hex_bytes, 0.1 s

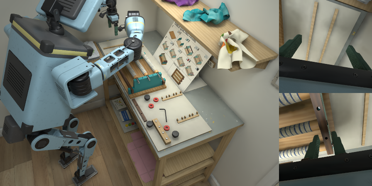R -21 843 1276, -1 100 0, -40 0 92, 30. L -166 821 1443, 0 100 0, -45 0 89, 110. Base. Camera 992, 2 71 70, 100 -3 0

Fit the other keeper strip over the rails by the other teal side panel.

8397477D47FE7FE8A1BA980080080080080080000D800800800
